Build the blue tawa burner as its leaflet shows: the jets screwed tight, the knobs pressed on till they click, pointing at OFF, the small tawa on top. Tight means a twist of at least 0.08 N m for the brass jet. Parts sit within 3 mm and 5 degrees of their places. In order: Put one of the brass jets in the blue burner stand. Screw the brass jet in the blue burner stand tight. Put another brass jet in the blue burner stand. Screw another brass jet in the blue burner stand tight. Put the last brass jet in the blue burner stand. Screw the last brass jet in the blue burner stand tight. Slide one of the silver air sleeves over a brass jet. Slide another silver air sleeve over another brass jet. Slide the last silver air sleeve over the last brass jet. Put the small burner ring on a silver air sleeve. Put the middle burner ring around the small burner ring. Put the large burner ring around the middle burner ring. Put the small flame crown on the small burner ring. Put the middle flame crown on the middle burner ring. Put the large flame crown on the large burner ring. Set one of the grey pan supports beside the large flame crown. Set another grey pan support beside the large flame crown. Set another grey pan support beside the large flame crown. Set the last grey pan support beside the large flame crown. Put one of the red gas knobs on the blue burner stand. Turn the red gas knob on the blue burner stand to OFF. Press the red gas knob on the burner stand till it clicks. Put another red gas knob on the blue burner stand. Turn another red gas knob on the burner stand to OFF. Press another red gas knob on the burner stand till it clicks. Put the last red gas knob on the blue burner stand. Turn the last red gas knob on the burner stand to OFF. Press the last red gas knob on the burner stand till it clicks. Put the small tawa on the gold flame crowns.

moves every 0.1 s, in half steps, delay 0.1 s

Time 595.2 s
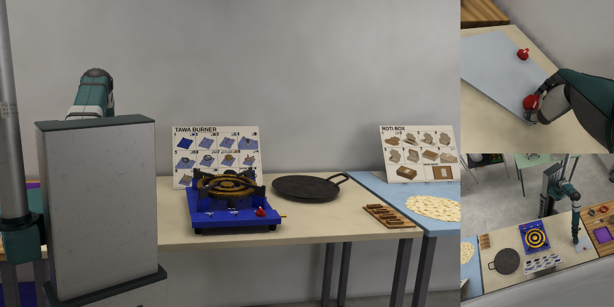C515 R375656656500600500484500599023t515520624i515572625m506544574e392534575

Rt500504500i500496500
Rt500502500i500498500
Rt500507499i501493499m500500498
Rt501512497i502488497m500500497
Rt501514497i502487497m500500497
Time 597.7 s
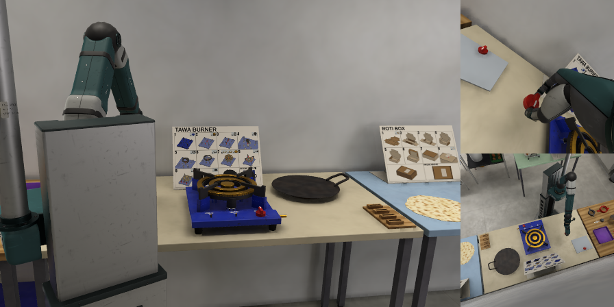C515 R413616635499600500510500600018t515524624i515568625m507545563e408499545

R600500448500522500500
R602500447500522500500
R600502446498522500500
R602502449498524500500
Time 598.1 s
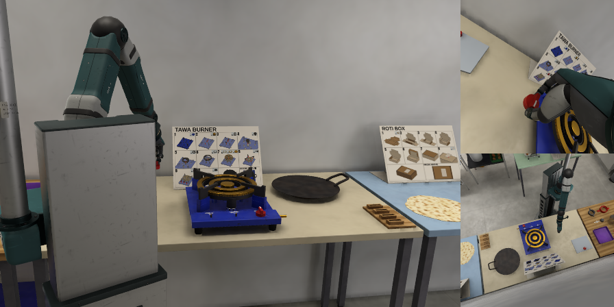C515 R433616624499600501526500597018t515524624i515568625m507545563e415496540

R602500449500524500500
R602498447500524498500t500514497
R602500445498524498500
R602500447498524500500
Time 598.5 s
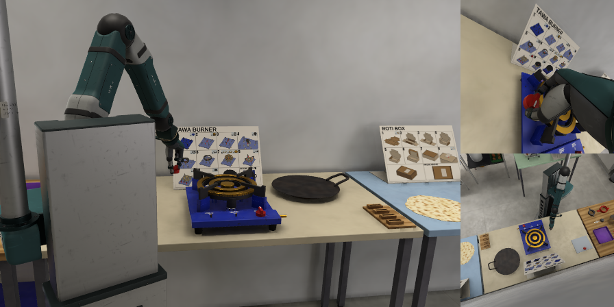C515 R453616612500600501543500590018t515524624i515568625m507545563e421494535

R602500447500526500500
R602500447500526498500
R602500447500524498500
R602500445498524500500
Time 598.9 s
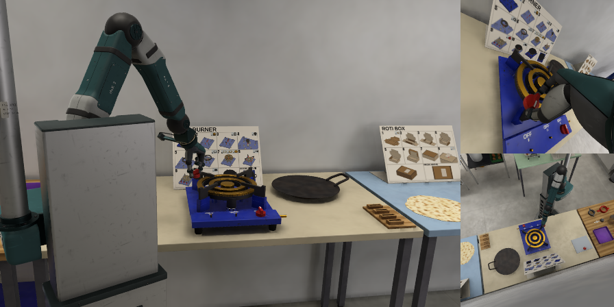C515 R474616602500600501559500581018t515524624i515568625m507545563e428494531

R602500445498524500500
R602500445500524498500
R600502444500524498500
R600510446500522500500
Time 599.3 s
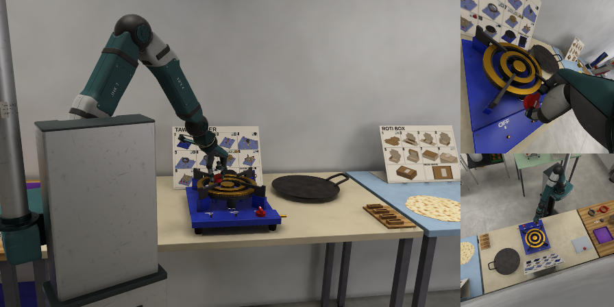C515 R494616590500600501573500569018t515524624i515568625m507545563e435496528

R592526449500520500500
R566556463500514498500
R539578478500508498500
R517576490
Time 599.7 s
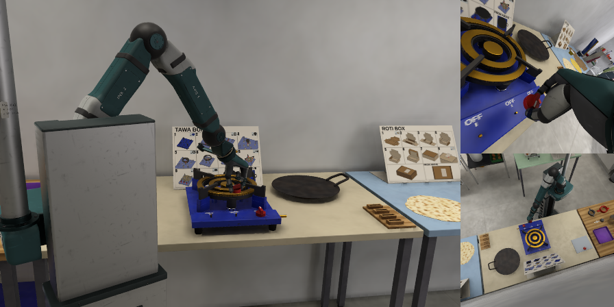C515 R507624583500600501579500561018t515524624i515568625m507545563e443500529

R507558495
R502530496
R500510498
hold
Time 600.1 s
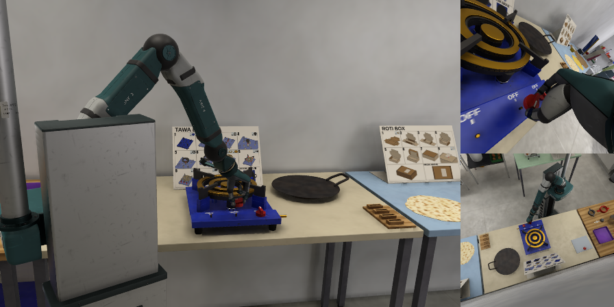C515 R509634582500600500580500560018t515524624i515568625m507545563e450507533

hold
R498508500
R496516500
R494520499
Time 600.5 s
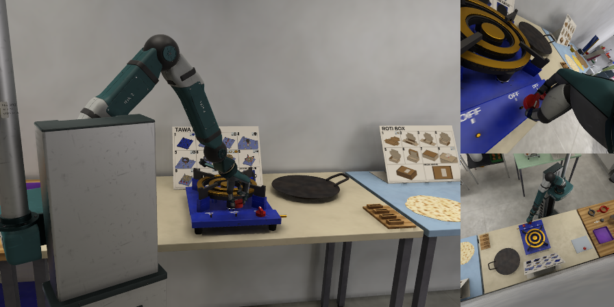C515 R508636582500600500580500560018t515524624i515568625m507545563e451508534

R494520501
R496520502500498500500
R496520500
hold
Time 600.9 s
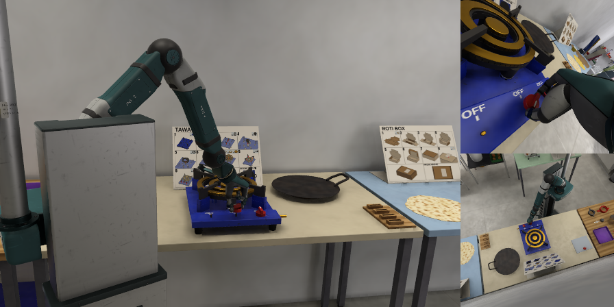C515 R507640582500600500579500561018t515524624i515568625m507545563e453510535

hold
hold
R500502500
R498506500
R498508500
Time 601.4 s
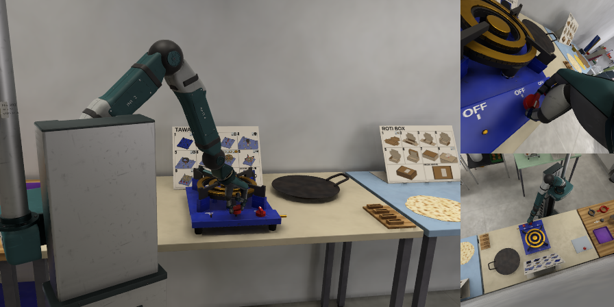C515 R507641582500600500579500561018t515524624i515568625m507545563e453511536

R500508500
R500510500
R500500500
hold
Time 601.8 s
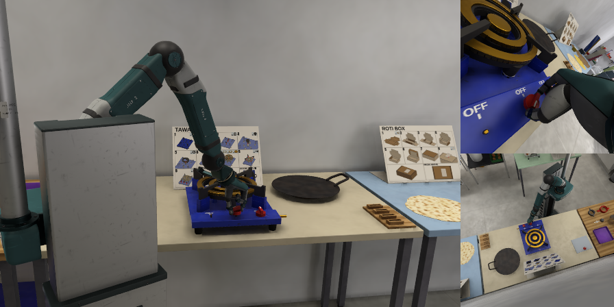C515 R507643582500600500579500561018t514524624i515568625m507545563e454512536

hold
hold
hold
hold
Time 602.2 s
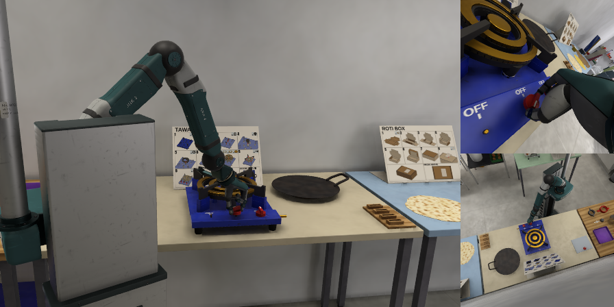C515 R507642582500600500579500561018t514524624i515568625m507545563e454511536

Rt501516496i503484496
Rt501517495i503482495
Rt502518495
hold
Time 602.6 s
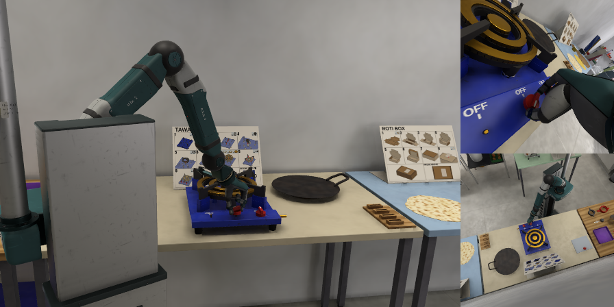C515 R507642582500600500579500561017t514524624i515568625m507545563e454511536

R500502500t502517496
hold
hold
R498502500
hold
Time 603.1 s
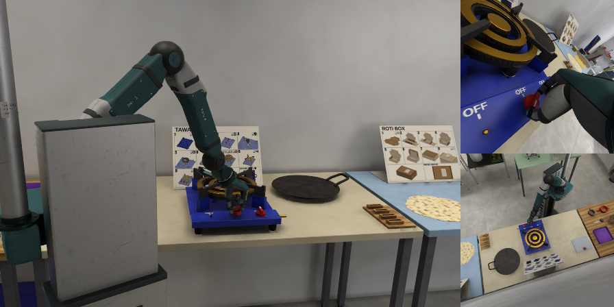C515 R507642582500600500579500561017t514524624i515568625m507545563e454512536

R500498500
hold
R500500500
R500502500
